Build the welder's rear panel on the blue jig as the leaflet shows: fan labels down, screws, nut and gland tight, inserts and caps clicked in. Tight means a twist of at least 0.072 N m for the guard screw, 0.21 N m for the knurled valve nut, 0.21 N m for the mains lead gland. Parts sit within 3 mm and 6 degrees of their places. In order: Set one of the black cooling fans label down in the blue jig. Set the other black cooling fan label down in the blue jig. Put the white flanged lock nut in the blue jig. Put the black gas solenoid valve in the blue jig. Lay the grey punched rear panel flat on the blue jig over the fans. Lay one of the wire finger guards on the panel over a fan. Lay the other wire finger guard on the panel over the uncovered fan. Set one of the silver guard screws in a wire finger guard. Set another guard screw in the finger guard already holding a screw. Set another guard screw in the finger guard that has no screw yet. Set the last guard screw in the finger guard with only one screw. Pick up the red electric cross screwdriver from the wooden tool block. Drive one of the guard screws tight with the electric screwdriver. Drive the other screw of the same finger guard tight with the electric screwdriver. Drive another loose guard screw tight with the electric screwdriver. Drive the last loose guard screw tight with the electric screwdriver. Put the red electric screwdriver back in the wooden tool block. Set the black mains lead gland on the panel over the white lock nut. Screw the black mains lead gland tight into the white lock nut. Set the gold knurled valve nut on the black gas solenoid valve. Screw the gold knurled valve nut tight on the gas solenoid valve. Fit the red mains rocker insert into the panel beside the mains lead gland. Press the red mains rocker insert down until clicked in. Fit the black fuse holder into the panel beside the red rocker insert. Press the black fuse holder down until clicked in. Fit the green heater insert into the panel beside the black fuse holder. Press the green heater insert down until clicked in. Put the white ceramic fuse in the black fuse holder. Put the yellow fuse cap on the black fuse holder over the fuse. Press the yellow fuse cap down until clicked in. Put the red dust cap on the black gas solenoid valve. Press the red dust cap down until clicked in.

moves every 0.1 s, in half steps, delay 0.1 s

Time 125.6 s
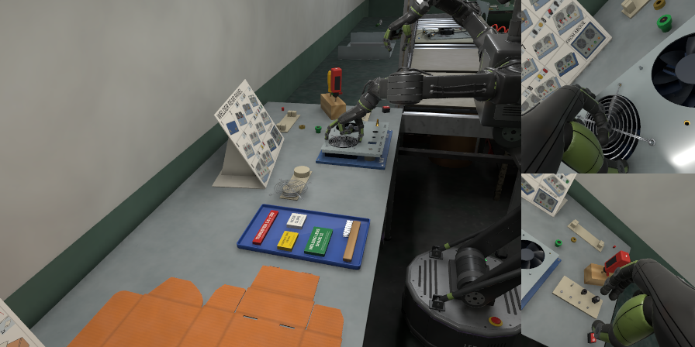C528 R629594676500600501407499536036t515521624i523572626m506572625r490540566l478539559e711572709 L571661606501600495594498467060t514495624i519469588m504371618r491467568l481466562e593591525

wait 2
L502496495t499498501m500498499
L504486495t498497502
L503468497
L503456497t501500500m500500501
L501458498t501502499
L501470498e502482496
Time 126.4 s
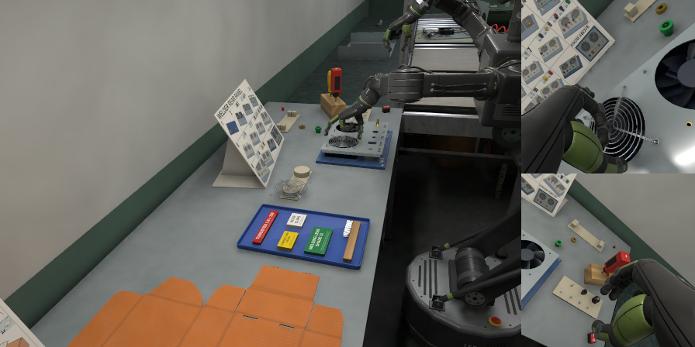C528 R629594676500600501407499536036t515521624i523572626m506572625r490540566l478539559e711572709 L572656606500600495594499467059t513492625i519469588m503368617r491467568l481466562e593588524

L501482498e502484501
hold
Lt501500500
hold
L497498497
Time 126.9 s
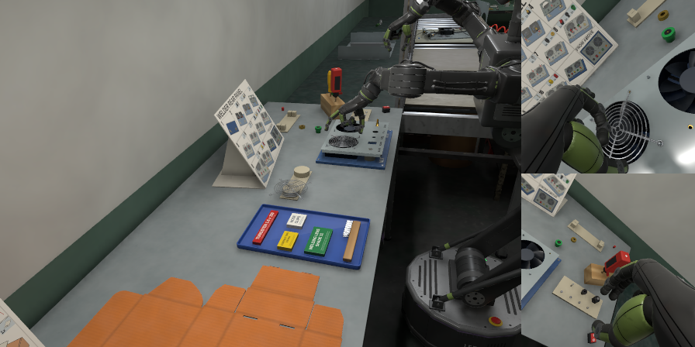C528 R629594676500600501407499536036t515521624i523572626m506572625r490540566l478539559e711572708 L572652606500600495594499466061t514494624i519469588m503369618r491467568l481466562e594585523

L486500492504500502500
L473502488505500504500
L457506483504500506500
L448506479506500507500
L445506477507502508500
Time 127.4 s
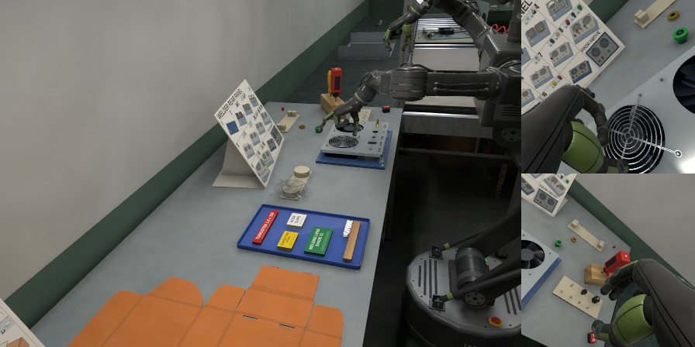C528 R629594676500600501407499536036t515521624i523572626m506572625r490540566l478539559e711572708 L564653604497600498594502466060t514494624i519469588m503369618r491467568l481466562e594587521

L446506480507502508500m501500500
L446508480507500508500
L447508480507500508500e501508487
L457512483506500507500
L468514488504500506500
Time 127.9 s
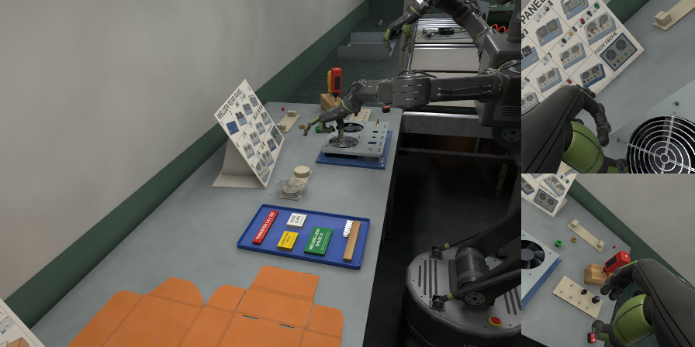C528 R629594675500600501407499536036t515521624i523572626m506572625r490540566l478539559e711572709 L549655599490599504593511466060t514494624i519469588m504369618r491467568l481466562e594590515

L486518492
L495514496
L501508498
hold
hold
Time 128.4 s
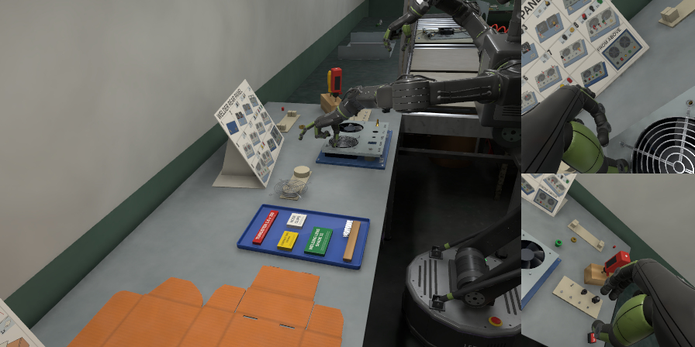C528 R629594675500600501407499536036t515521624i523572626m506572625r490540566l478539559e711572709 L546659598488599505593513466061t514494624i519469588m504369618r491467568l481466562e594593514

hold
hold
L503498499
hold
Lt501500499
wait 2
L504498500t500500501
L505498502
L505498502500498500500
L505498502
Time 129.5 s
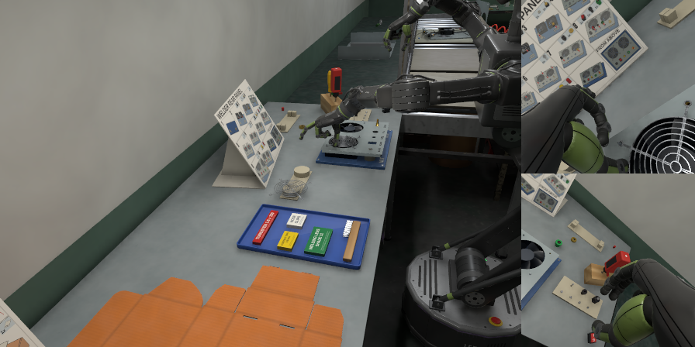C528 R629594675500600501407499536036t515521624i523572626m506572625r490540566l478539559e711572709 L547659599488599505593513466060t515494625i519469588m504369618r491467568l481466562e594593515

hold
Lt500501499
hold
hold
L500482496
L504470495t501501500
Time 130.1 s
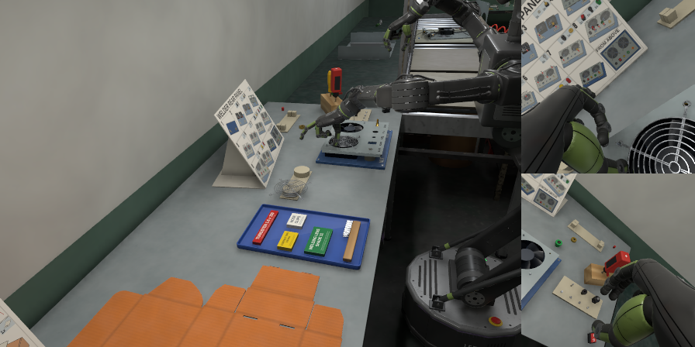C528 R629594675500600501407499536036t515521624i523572626m506572625r490540566l478539559e711572709 L547659599488599505594513467061t514495624i519469588m504369618r491467568l481466562e594593515

L523468502497500497500
L547478513494500493500t500500501
L560484519494500493500
L566490519493500492500e498480523
L566492519493500490500t500499500
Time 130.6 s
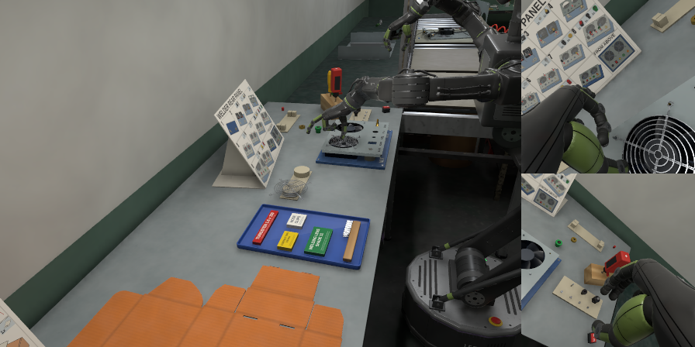C528 R629594675500600501407499536036t515521624i523572626m506572625r490540566l478539559e711572709 L555653601492600502594508467061t514495624i519469588m504369618r491467568l481466562e594589517

L564492518493500490500
L555492514493500492500
L542494510494500493500
L523496504
L508498502
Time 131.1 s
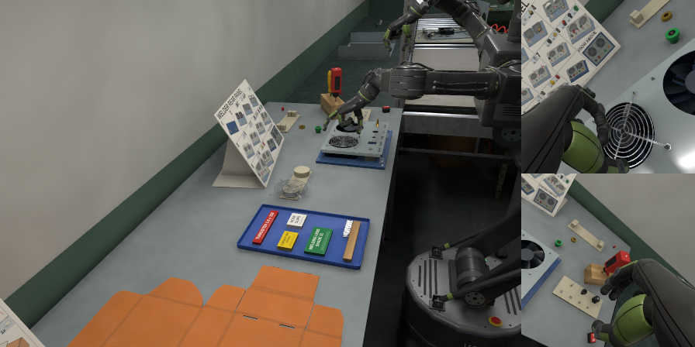C528 R629594676500600501407499536036t515521624i523572626m506572625r490540566l478539559e711572708 L571652606499600496594499467060t515494624i519469588m504369618r491467568l481466562e594586523

L501498498
hold
hold
hold
L494488489
L485480475
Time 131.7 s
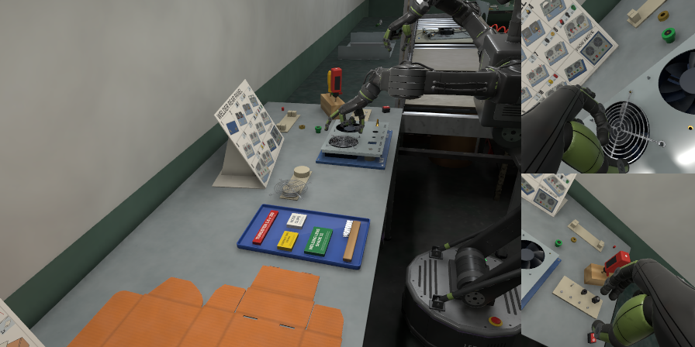C528 R629594676500600501407499536036t515521624i523572626m506572625r490540566l478539559e711572708 L572652606500600496594498467060t515494624i519469588m504369618r491467568l481466562e594586523

L470484455
L455494435e509496442
L445502424503500499500e512502435
L440506420e515506434
L441510418503500499500
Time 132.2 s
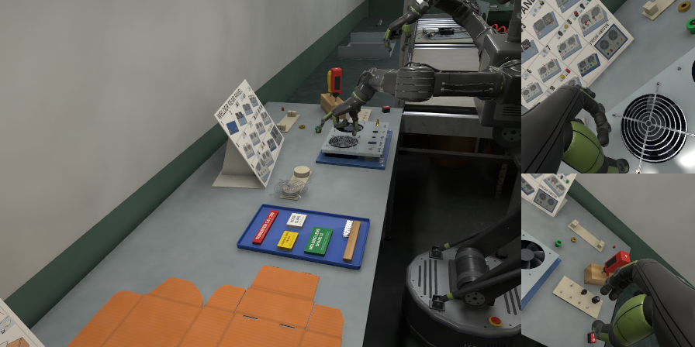C528 R629594675500600501407499536036t515521624i523572626m506572625r490540566l478539559e711572709 L562649594500600496594499466060t515494624i519469588m504369618r491467568l481466562e596585511

L443508419
L441508418501500498500
L440506420
L438506419502500501500e517504462
L440508420502500501500
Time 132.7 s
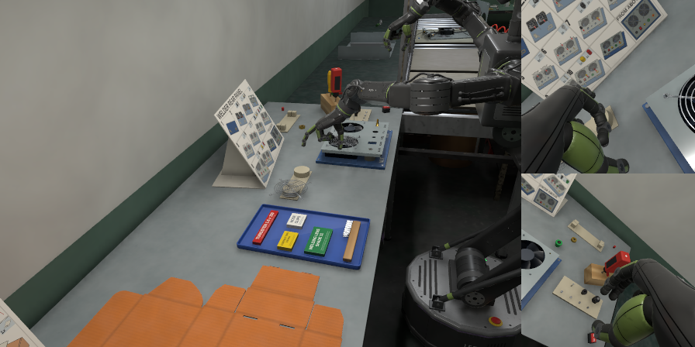C528 R629594675500600501407499536036t515521624i523572626m506572625r490540566l478539559e711572709 L545652572502600497594498466060t515494624i519469588m504369618r491467568l481466562e600588496

L441506418503500499500
L441506418
L441508418
L440508420502500501500
L444510426e500510500
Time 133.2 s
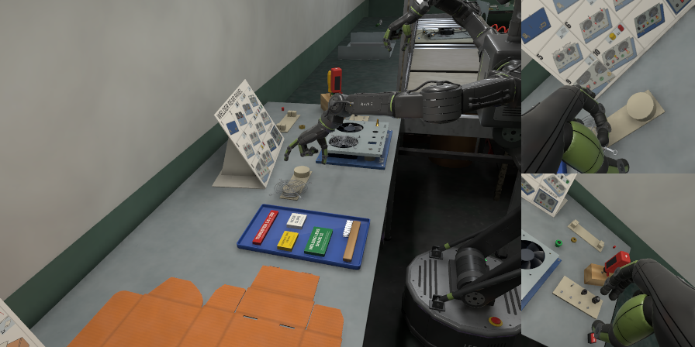C528 R629594675500600501407499536036t515521624i523572626m506572625r490540566l478539559e711572709 L529655551502600499594497466060t515494624i519469588m504369618r491467568l481466562e604591489

L451512434
L466514454
L482516472500500500500
L492510488
hold
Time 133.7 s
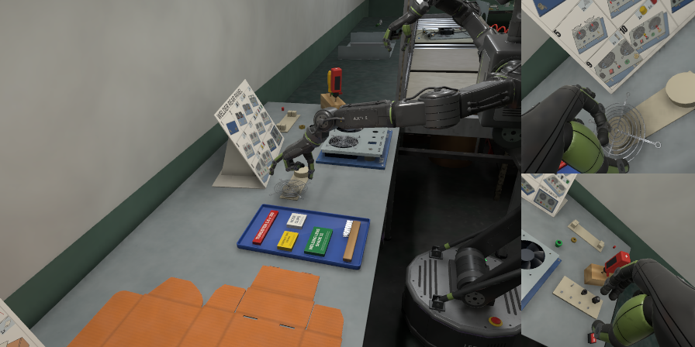C528 R629594675500600501407499536036t515521624i523572626m506572625r490540566l478539559e711572708 L517659536503600500594497466060t515494624i519469588m504369618r491467568l481466562e603594489

hold
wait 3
L502496501
hold
hold
hold
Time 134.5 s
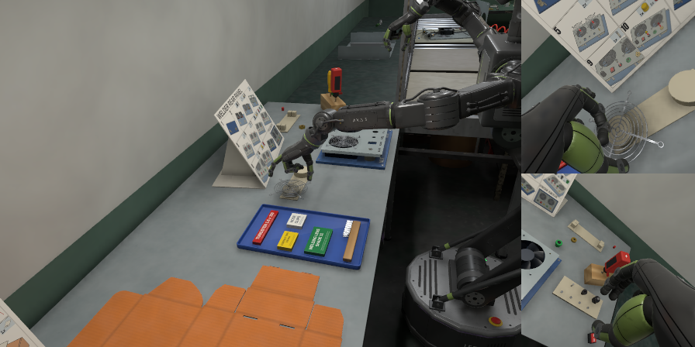C528 R629594675500600501407499536036t515521624i523572626m506572625r490540566l478539559e711572708 L517660536503600500594497466060t515494624i519469588m504369618r491467568l481466562e603595490

L504510502
L504522502
L504534500
L503538499
L503534499
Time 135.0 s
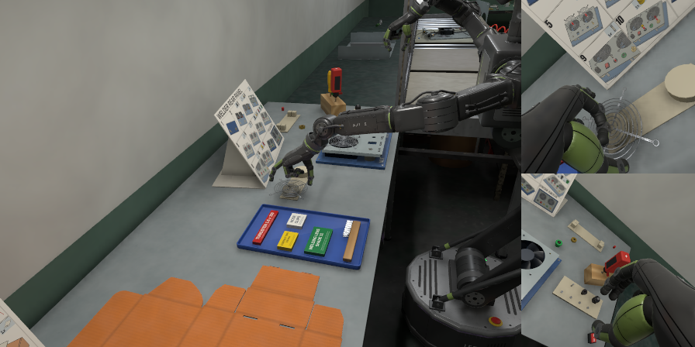C528 R629594675500600501407499536036t515521624i523572626m506572625r490540566l478539559e711572708 L517665536503600500594497466060t515494624i519469588m504369618r491467568l481466562e603597490

L504524500
L504512500499500502500
hold
hold
hold
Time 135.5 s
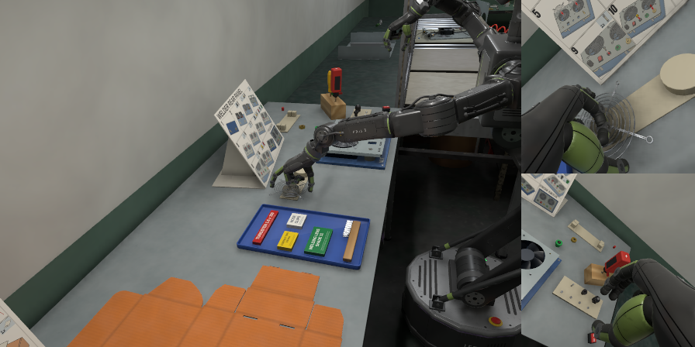C528 R629594675500600501407499536036t515521624i523572626m506572625r490540566l478539559e711572708 L517670536502600500594498466060t515494624i519469588m504370619r491467568l481466562e603600491

Lm499503501
hold
Lm499503501
Lm500503501
Lm500503501
Lm500503501
Lm500503501
Lm500503501
hold
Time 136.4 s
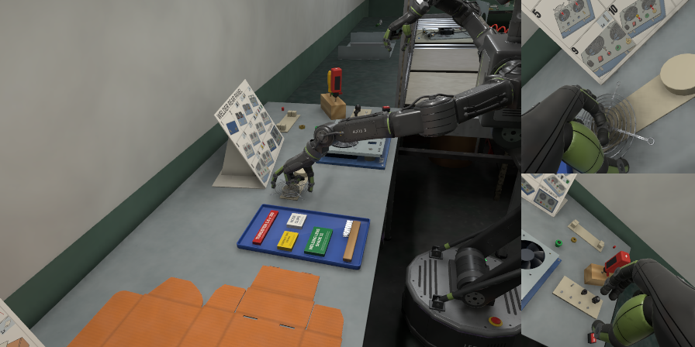C528 R629594675500600501407499536036t515521624i523572626m506572625r490540566l478539559e711572708 L517670536502600500594498466058t515495624i519469588m504375620r491467568l481466562e603599491

Lm501503501
hold
hold
L502490501
L502482501
L501478498t500498500
